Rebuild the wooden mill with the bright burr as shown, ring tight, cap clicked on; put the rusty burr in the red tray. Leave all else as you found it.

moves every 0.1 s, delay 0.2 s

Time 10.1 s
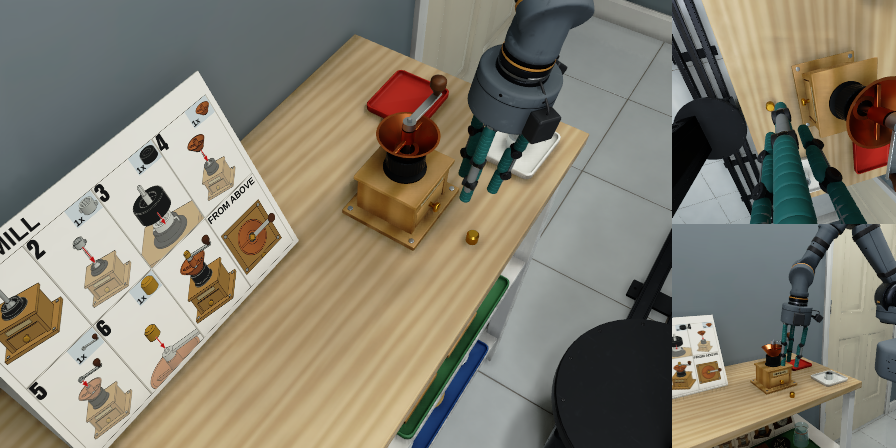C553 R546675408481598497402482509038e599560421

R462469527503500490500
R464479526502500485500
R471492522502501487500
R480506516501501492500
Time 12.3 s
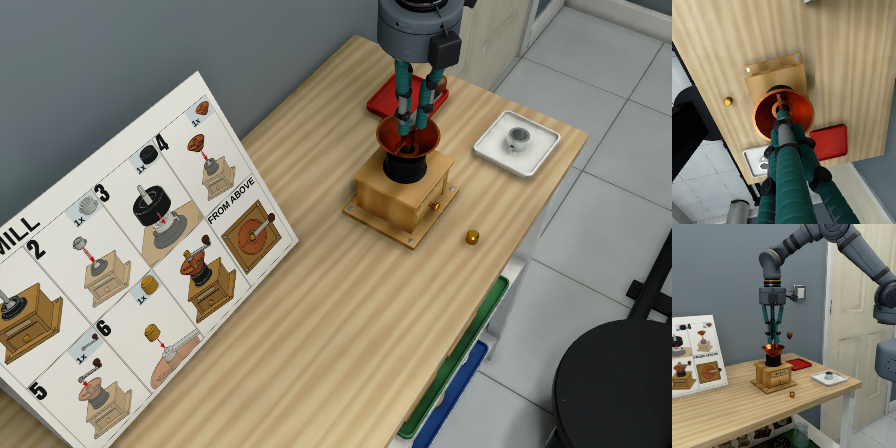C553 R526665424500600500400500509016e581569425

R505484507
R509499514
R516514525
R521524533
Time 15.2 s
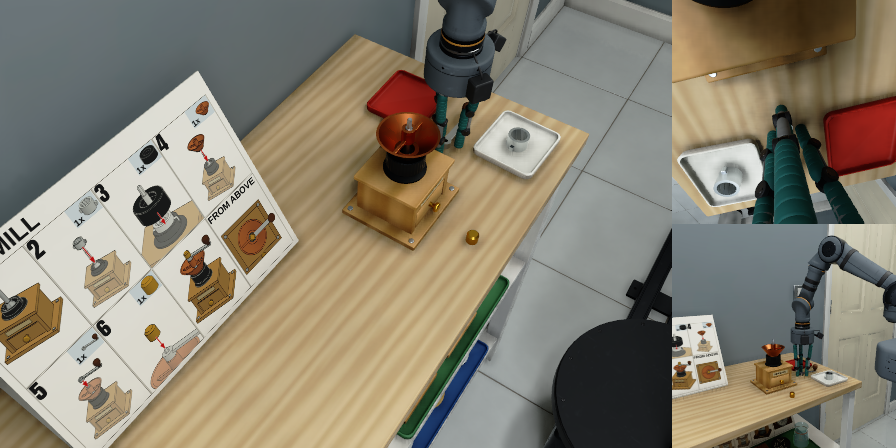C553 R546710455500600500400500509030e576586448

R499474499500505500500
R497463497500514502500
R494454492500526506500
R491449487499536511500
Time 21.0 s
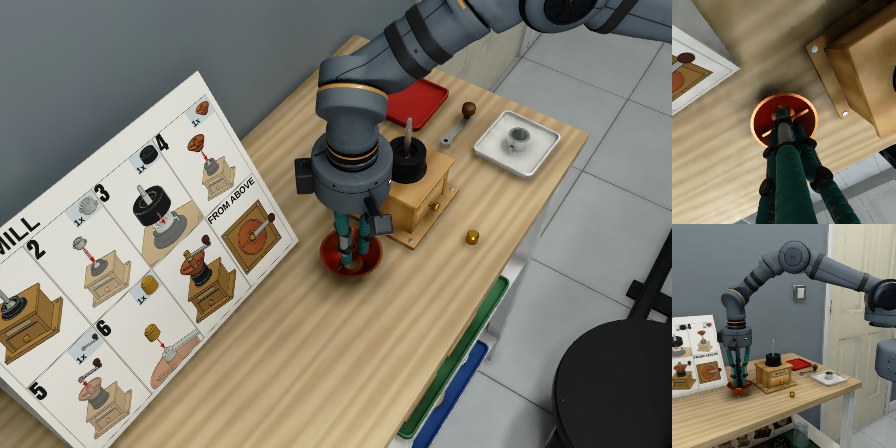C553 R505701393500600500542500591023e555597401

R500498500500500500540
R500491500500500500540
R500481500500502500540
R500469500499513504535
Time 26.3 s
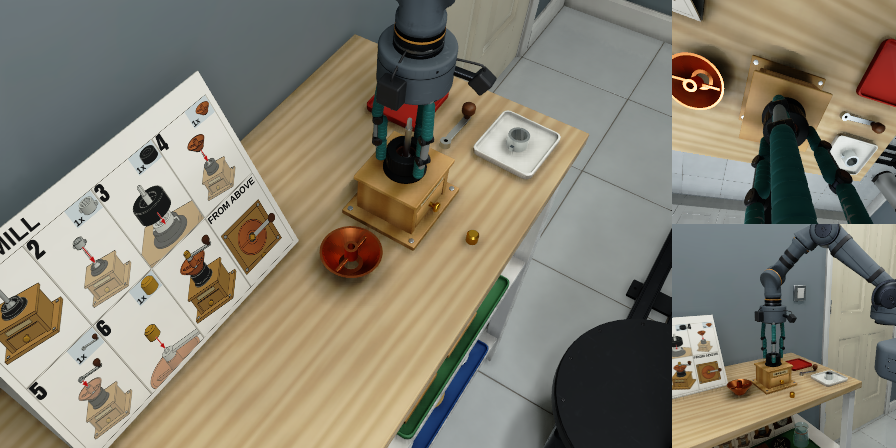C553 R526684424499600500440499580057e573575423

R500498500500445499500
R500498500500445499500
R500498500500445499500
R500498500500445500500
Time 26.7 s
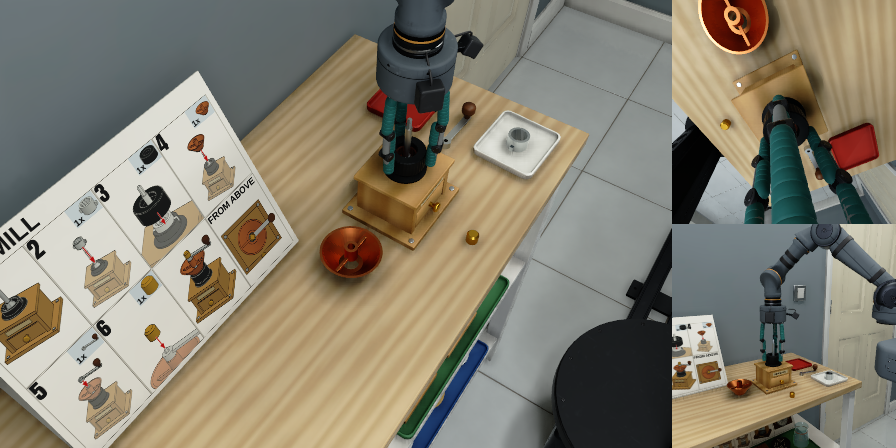C553 R526684424499600500401500510057e574576424

R500497500500447500500
R500497500500456500500
R500497500500468500500
R500497500500482500500
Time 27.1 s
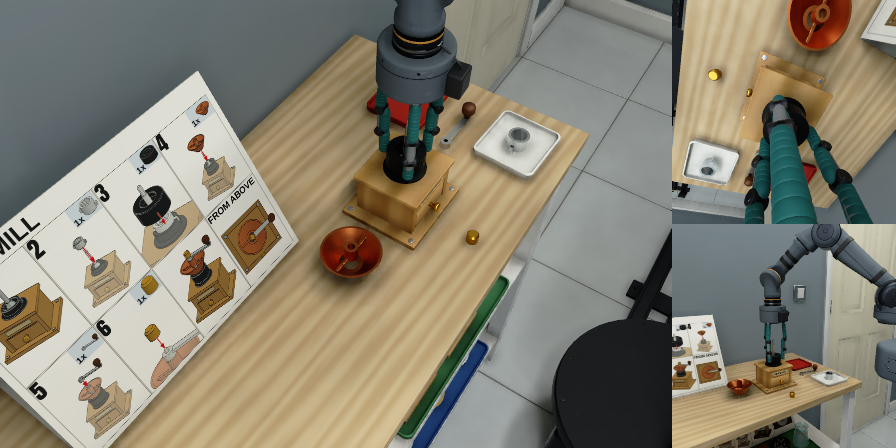C553 R526684424500600500423500436057e574576425

hold
hold
R500500500
hold
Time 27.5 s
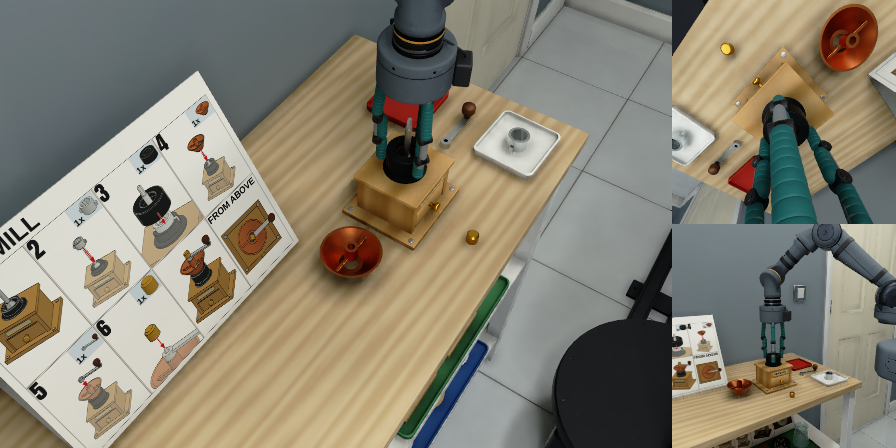C553 R526684424500600500439500421057e574576425

hold
hold
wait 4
R500500500500501500510
R500499500500504500500
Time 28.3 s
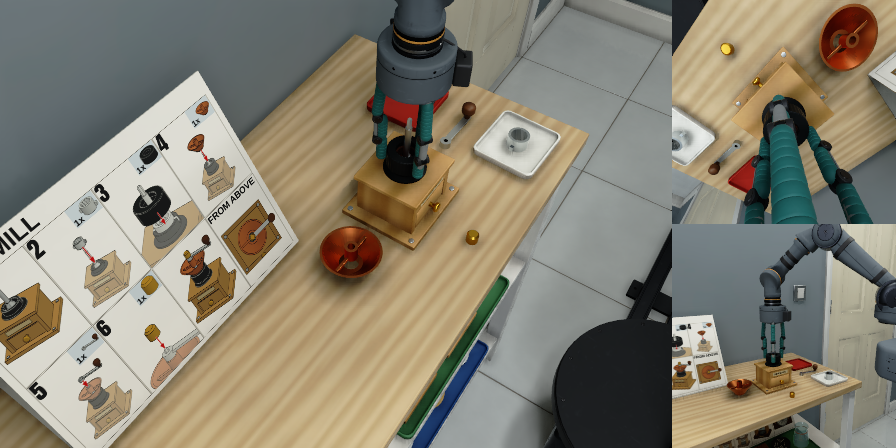C553 R526684424500600500439500421057e574576425

R500498500500511500500
R500498500500528500500
R500500500500546500500
R500501500500554500500
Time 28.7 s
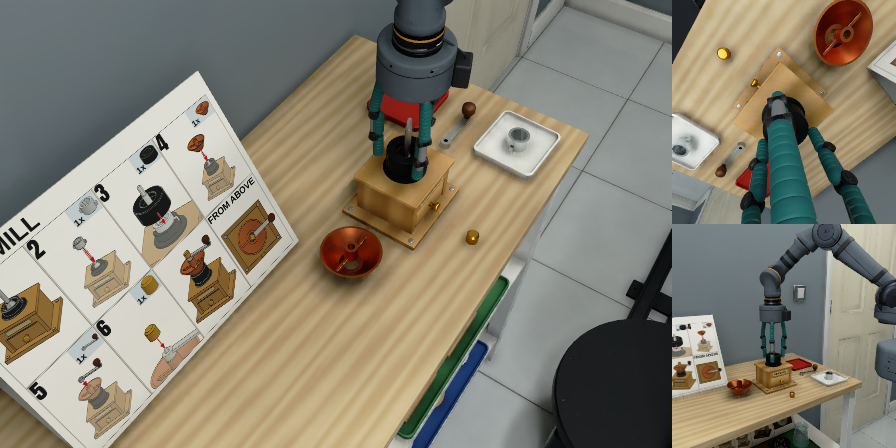C553 R526683424500600500424500435068e574576425

R500501500501556500500
R501500500501557500500
R501500500500556500500
R500500500500555500500
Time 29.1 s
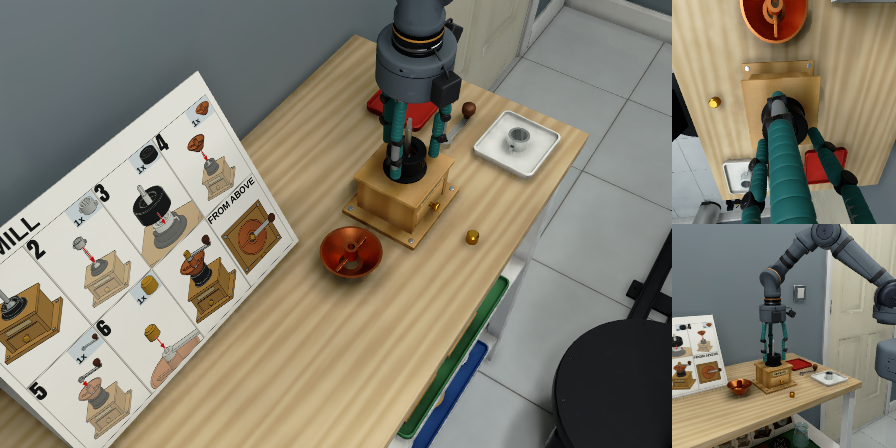C553 R526683424500600500401500513068e574575424

R500500500500556500500
R500500499500556500500
R500500500501556500500
R500500500501556500500
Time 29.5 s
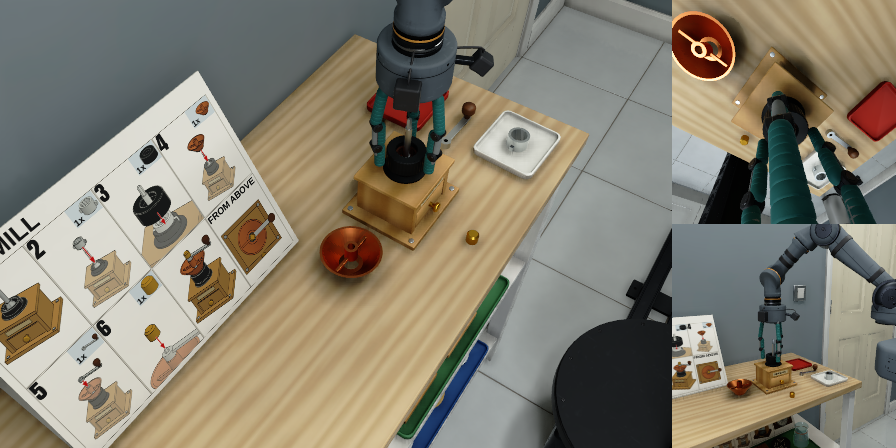C553 R526683424500600500443500582068e573575423

R500501500500556500500
R500501500500556500500
R500500500501555500500
R500500499501555500500
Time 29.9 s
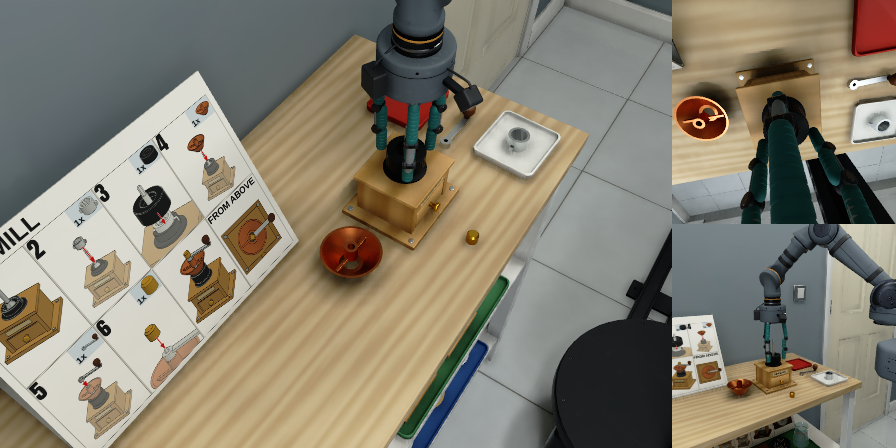C553 R526684424500600500524500597068e572574422

R500500500501555500500
R500500501501556500500
R500500500501556501500
R500500500501556501500
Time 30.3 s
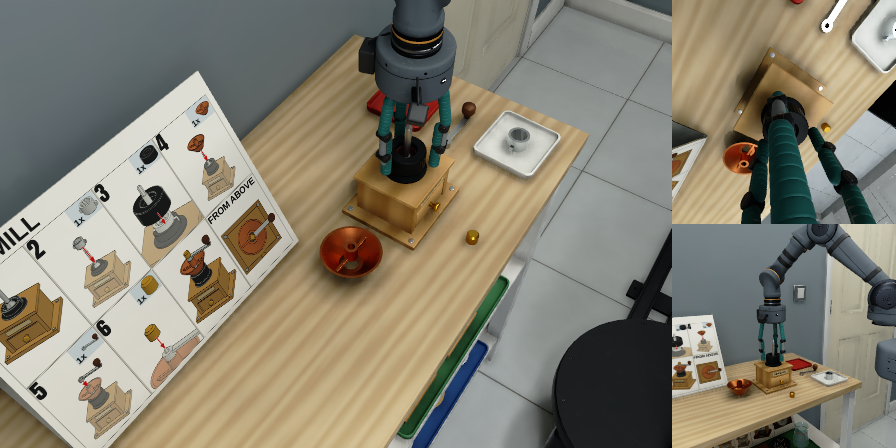C553 R526684424500600500588500548068e571574420

R500500500500556500500
R500500500500556500500
R500501500501552500481
R500500499501533500500
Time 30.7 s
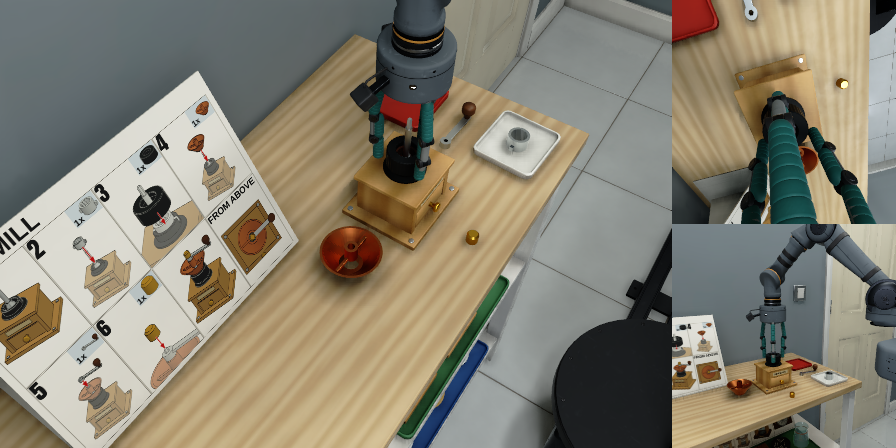C553 R526684424500600499594500467068e571573419

hold
R500500500500501500500
hold
hold
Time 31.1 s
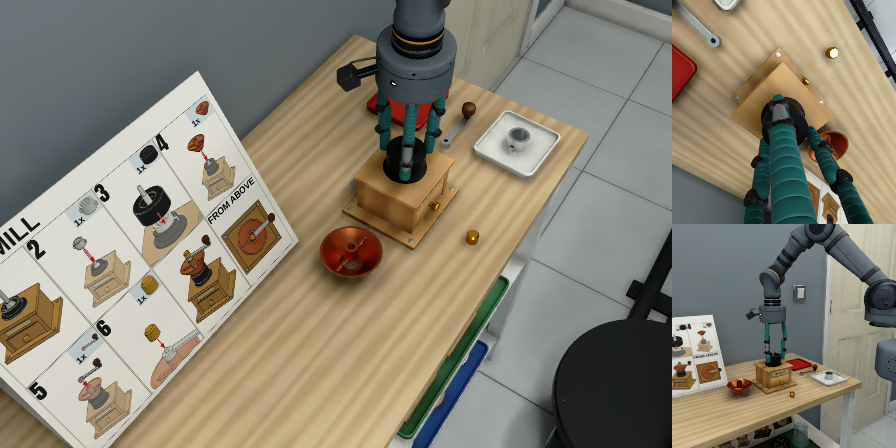C553 R526684424500600500580500441058e571573418

R500500500500496500500
R500500500500476500500
R500500500500453500500
R500500500500443500500
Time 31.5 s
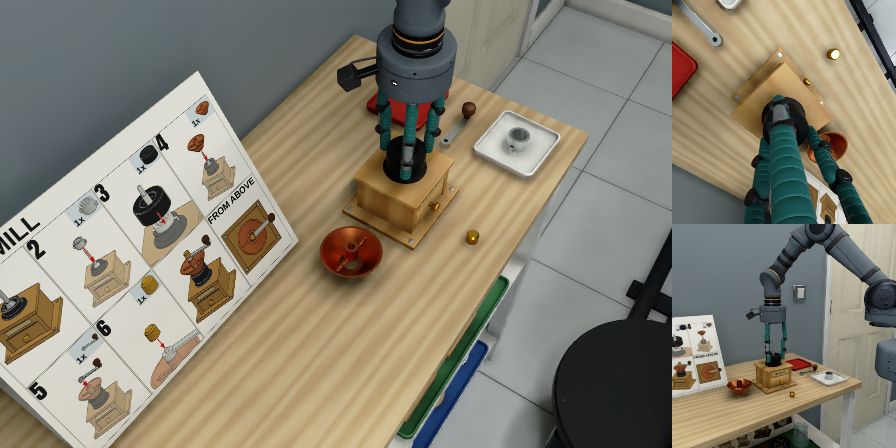C553 R526684424500600500588500453057e571573418

R500500500499442500500
R500500500499441500500
R500500500499441500500
R500499500499442499500
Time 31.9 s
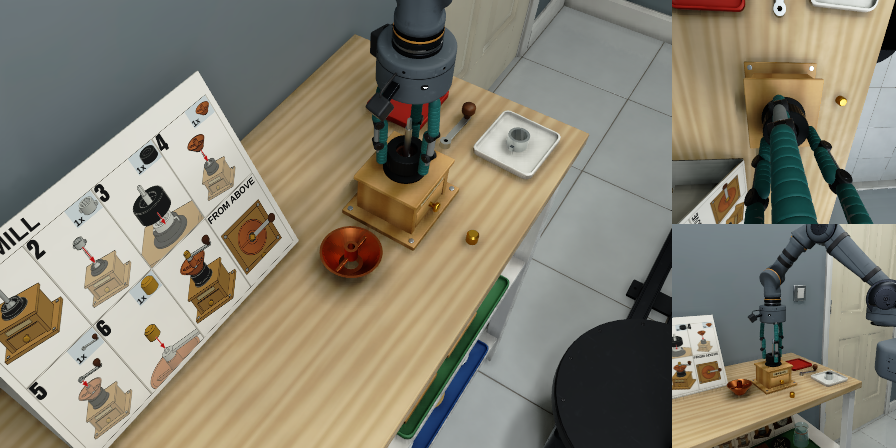C553 R526684424500600500593500537057e572573420

R500499500499441499500
R500499500499441499500
R500499500499442499500
R500499500499442499500
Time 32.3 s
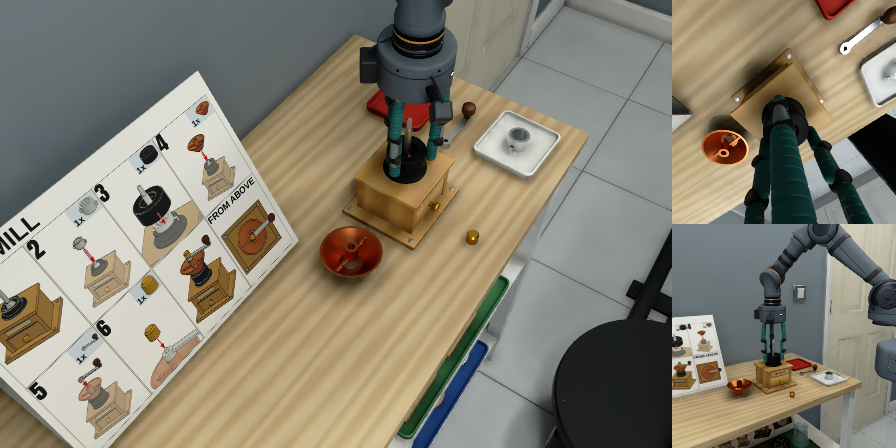C553 R526684424500600500530500595057e572574421

R501499500499442499500
R501499500499442499500
R500499500499441499500
R500498500500441499500
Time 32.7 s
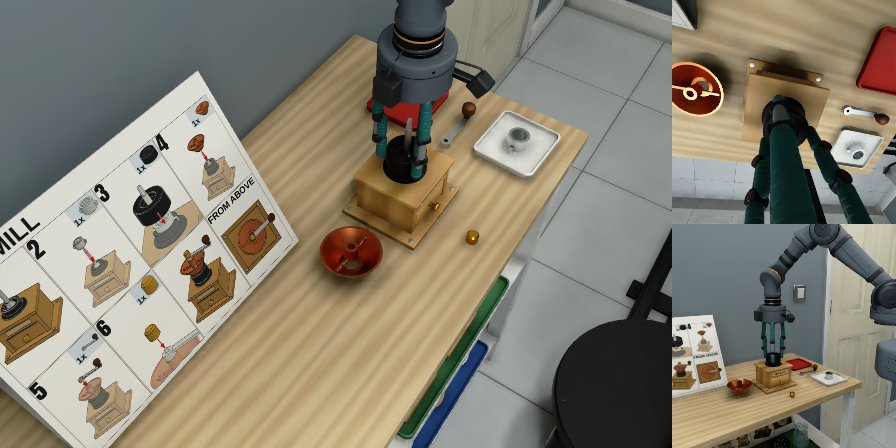C553 R526683424499600500447499585057e573574423

R500498500500442499500
R500498500500442499500
R500498500500441499500
R500498500500442499500
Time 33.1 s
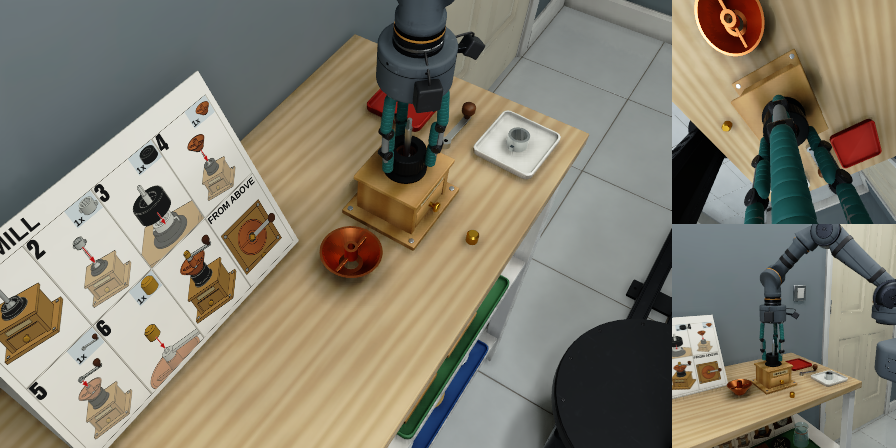C553 R526683424499600500401499512057e574575424

R500498500500442499500
R500498501500441499500
R500498500500445499500
R500498500500465499500
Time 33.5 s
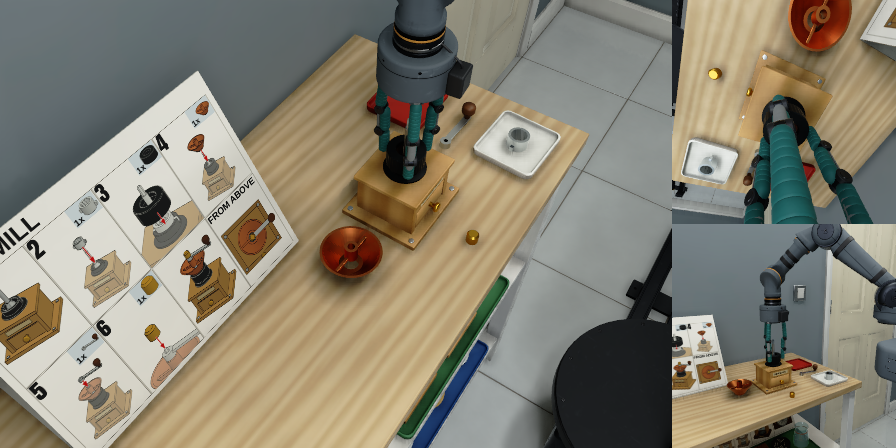C553 R526683424499600500427499432057e574576425

R500498500500488499500
hold
hold
R500500500500500500500
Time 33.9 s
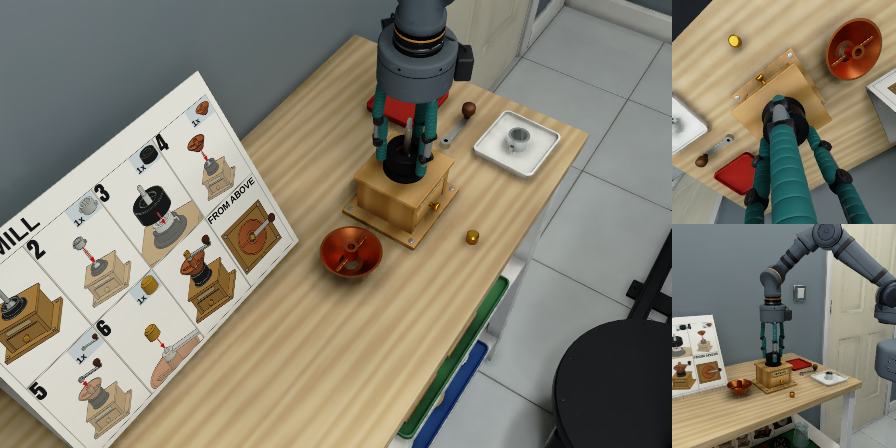C553 R526683424499600500451500413057e575576425

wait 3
R500499500500504500510
R500498500500511499500
R500498500500530499500
R500500500500548500500
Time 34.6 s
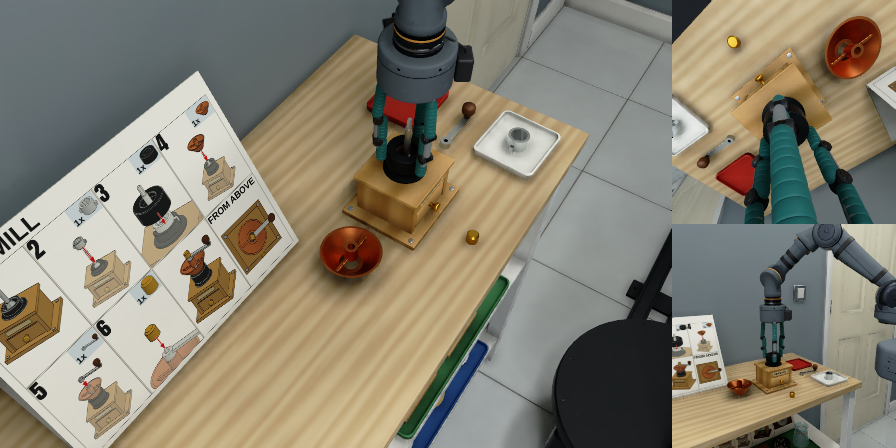C553 R526683424500600500445500416062e574576425

R501501500501556500500
R501500500501558500500
R500500500500557500500
R500501500500558500500
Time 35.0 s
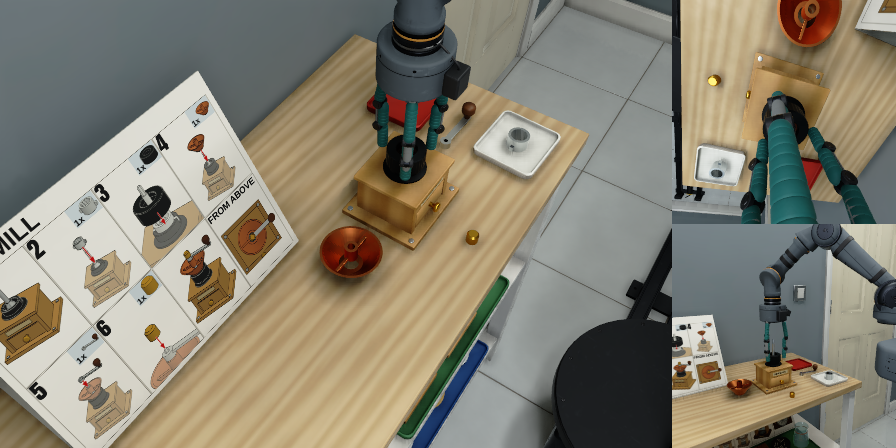C553 R526683424500600500402500479068e574575424

R500501500500558500500
R500500500501557500500
R500500500501558500500
R500500499501557500500
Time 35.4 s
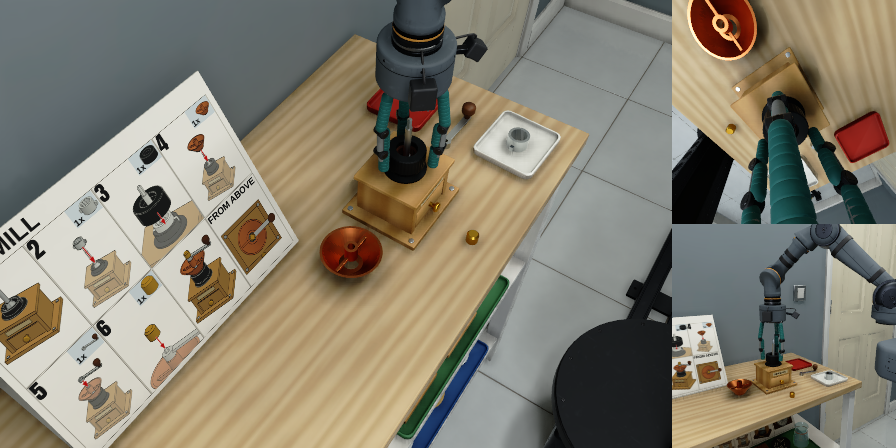C553 R526683424500600500421500561068e573575423

R500500500500557500500
R500500500500557500500
R500500500501557500500
R500501500501558500500
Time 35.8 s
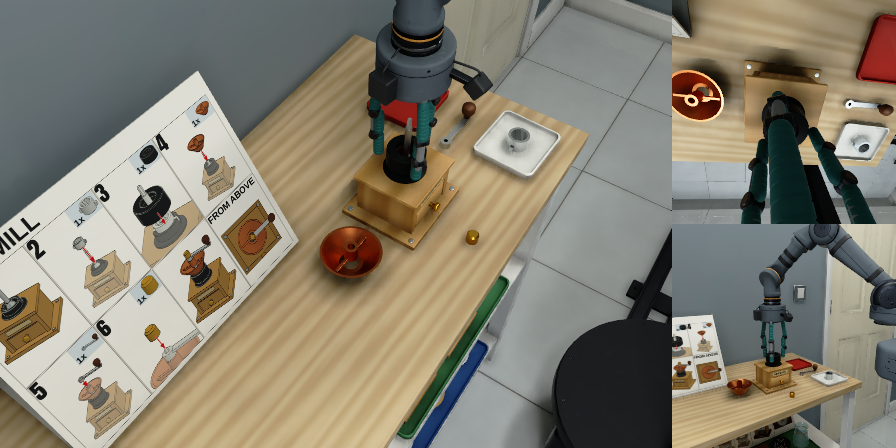C553 R526683424500600500495500600068e572574422

R500501500501557501500
R501500500501557500500
R500499500501558500500
R500500500501557500500
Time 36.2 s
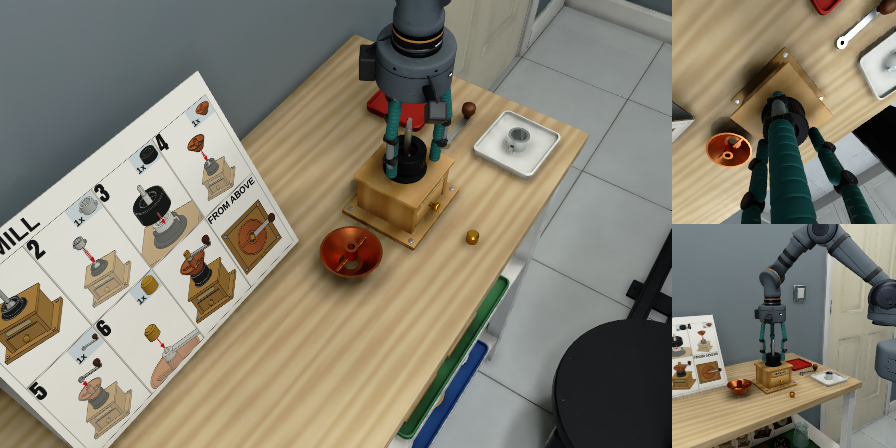C553 R526683424500600500573500568068e572573421

R500501500501558501500
R500500500501557501500
R500500499500557500500
R500500499500554500481
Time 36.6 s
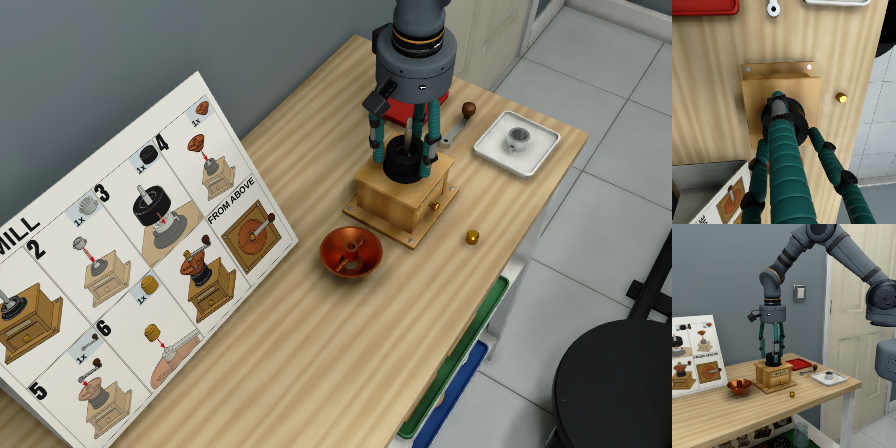C553 R526683424500600500599500489068e571573419

R500501500501534500500
R500500500501512500500
hold
R500500500500500500500
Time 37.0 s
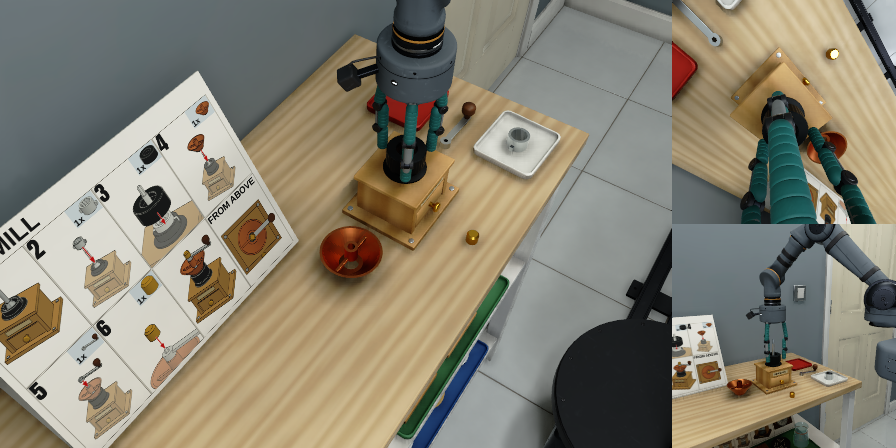C553 R526683424500600500581500441068e571573418

hold
hold
hold
hold
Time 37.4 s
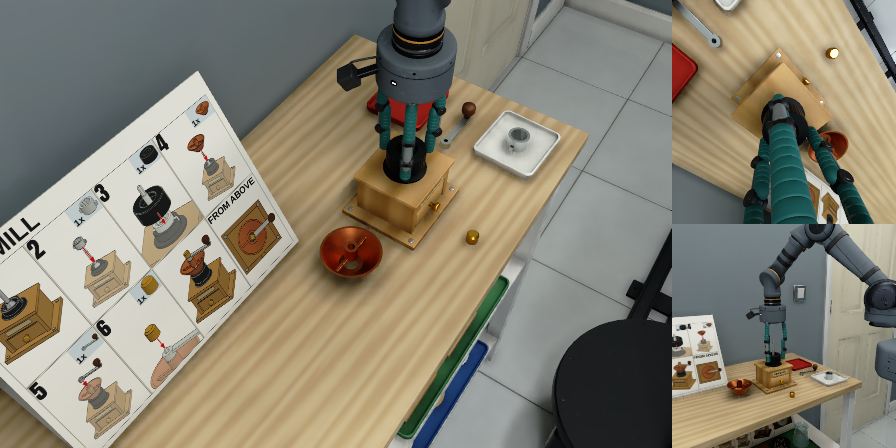C553 R525683424500600500581500441058e571573418

hold
R501500500500496500500
R501500500500475500500
R501500500499453500500
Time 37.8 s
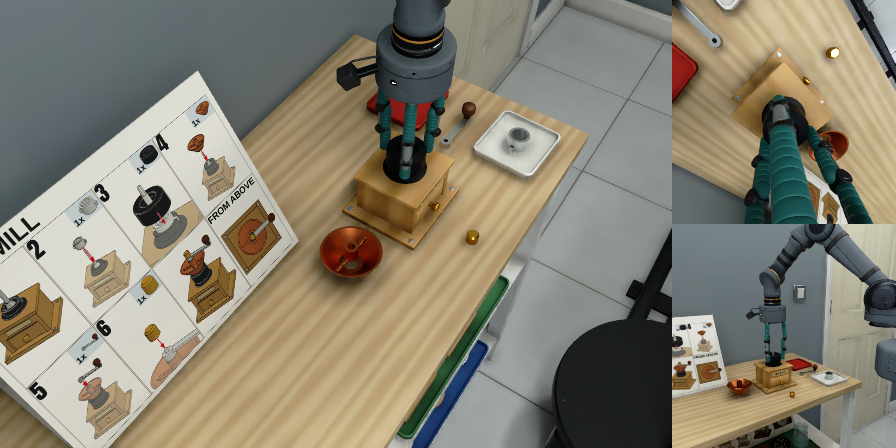C553 R525683424500600500582500442057e571573418

R501499500499443499500
R501499500499442499500
R501499500499441499500
R501499500499441499500
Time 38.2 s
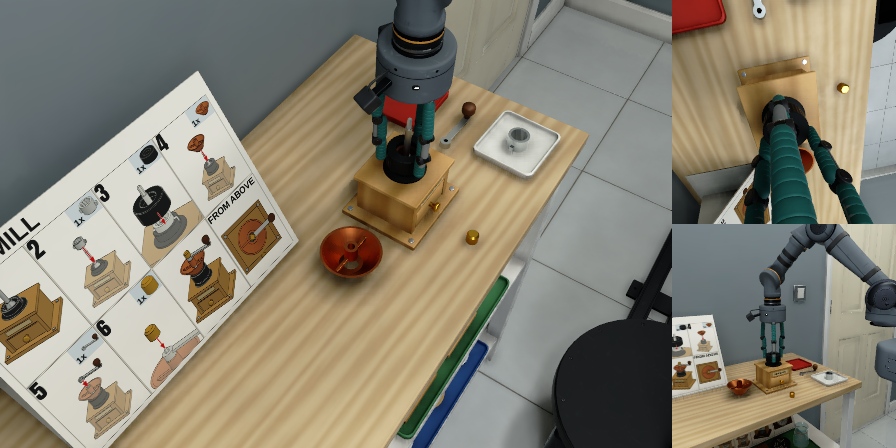C553 R525683424499600500599500516057e572573419

R501499500499441499500
R501499500499442499500
R500499500499442499500
R500498500499441499500
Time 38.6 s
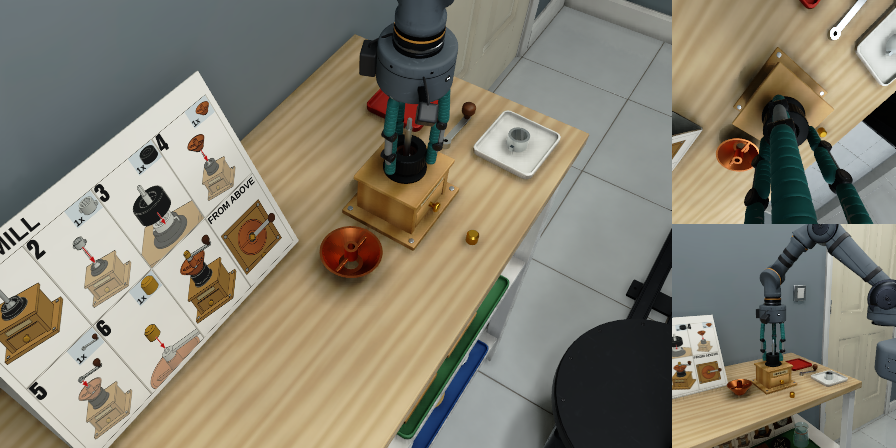C553 R526683424499600500550500586057e572573421

R500498500500441499500
R500498500500442499500
R500498500500442499500
R500498500500441499500
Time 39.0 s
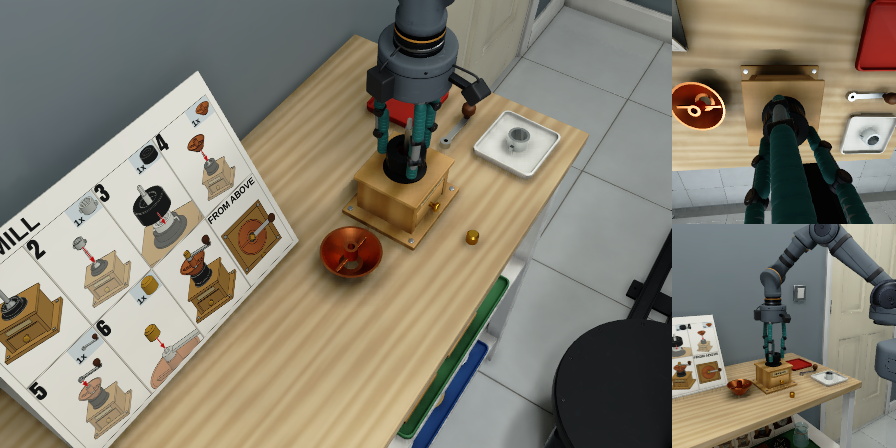C553 R526683424499600500466500594057e573574422

R500498500500441499500
R500498500500441499500
R500498500500442499500
R500497500500441499500
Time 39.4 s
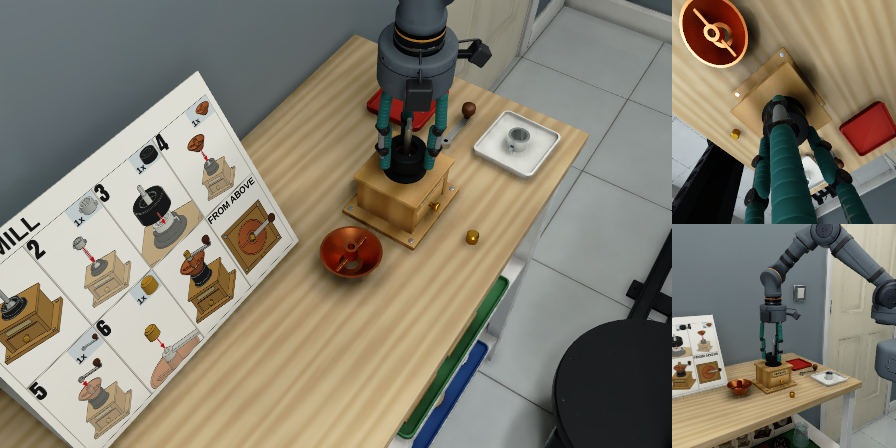C553 R526683424499600500406499533057e574575424

R500497500500441499500
R500497500500442499500
R500497500500441500500
R500497500500445500500
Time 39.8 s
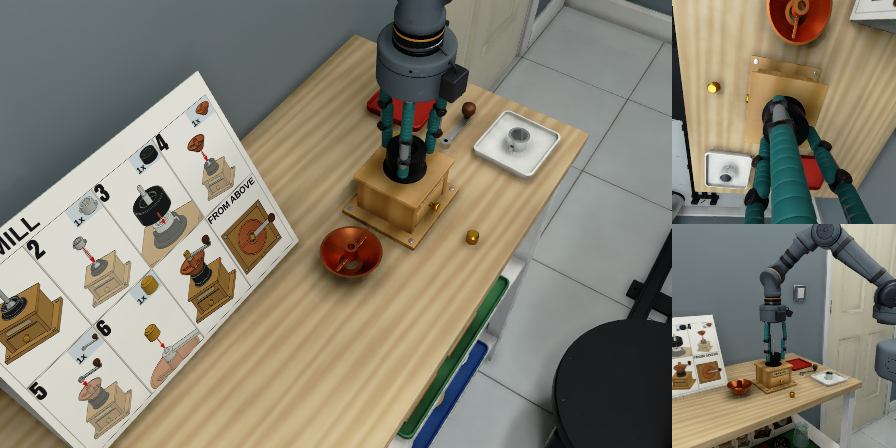C553 R526683424500600500414500449057e574576425

R500497500500466500500
R500497500500488500500
hold
hold
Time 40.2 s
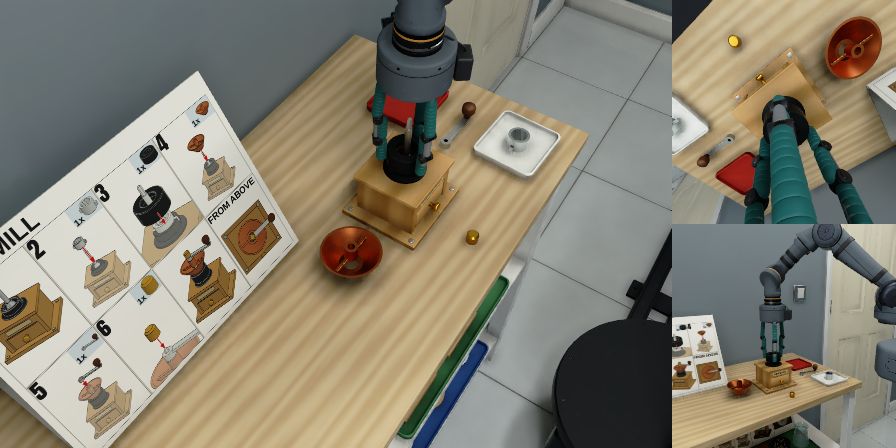C553 R526683424500600500452500412057e574576425

R500500500
hold
hold
hold
hold
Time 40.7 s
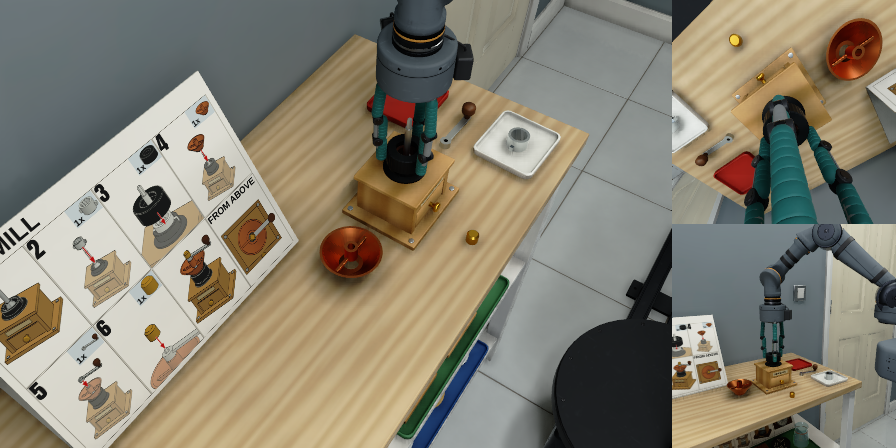C553 R526683424500600500452500412057e574576425

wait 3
R500500500500501500510
R500499500500504500500
R500498500500511500500
R500498500500529500500
R501499500500547500500
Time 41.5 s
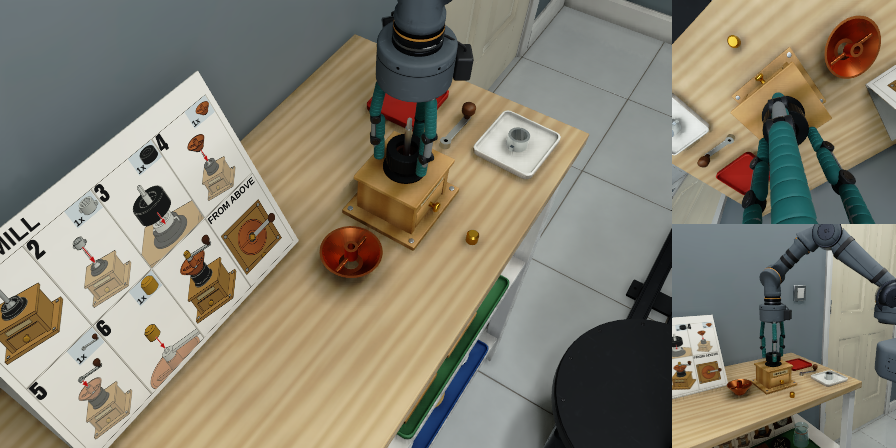C553 R525683424499600500445500416068e575576425

R501500500500556500500
R500501500500558500500
R500501499500558500500
R500500500501557500500
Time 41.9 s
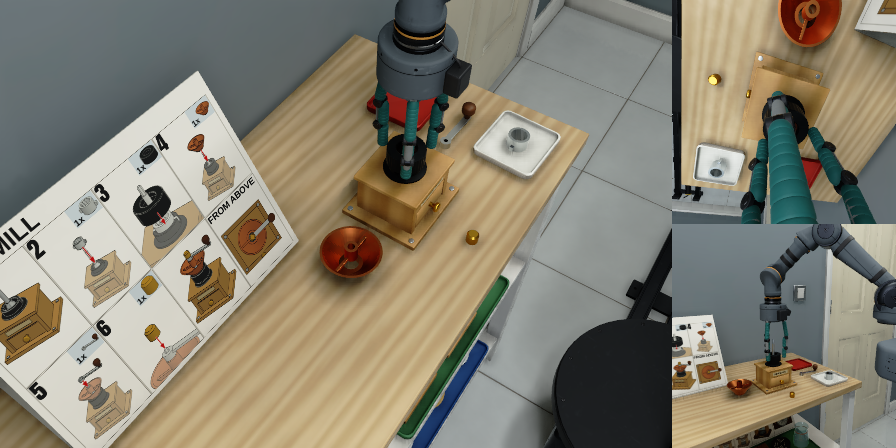C553 R526682424499600500402499479068e574575424

R500500500501558500500
R500500500500558500500
R500500500500558500500
R500500500500558500500
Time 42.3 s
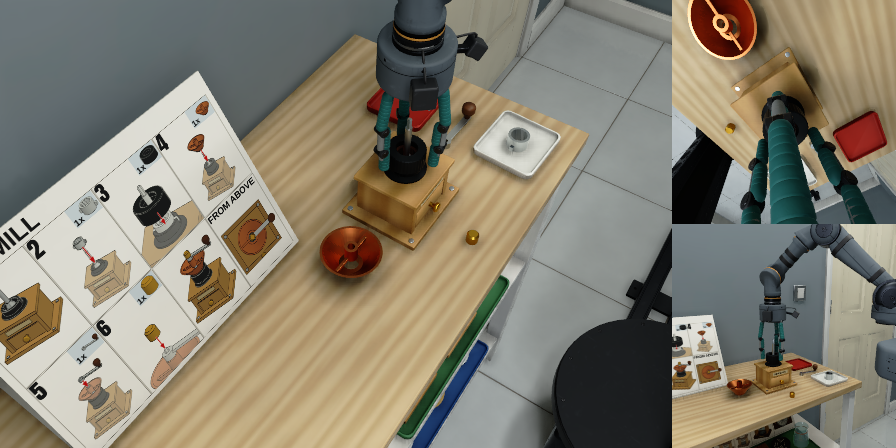C553 R526683424500600500420500561068e573574423

R500501499500557500500
R500501500501558500500
R500500500501558500500
R500500500501558500500
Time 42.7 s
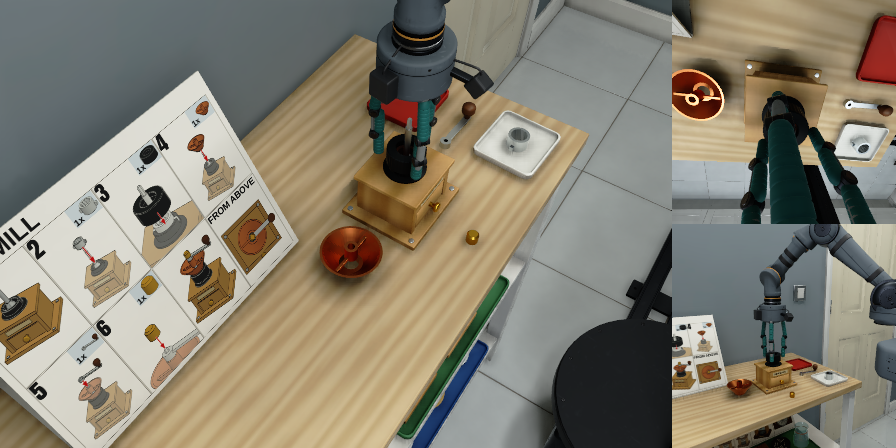C553 R526683424500600500495500600068e573574422

R500500500500557500500
R500500500500557500500
R500500500501557500500
R500500500501557500500
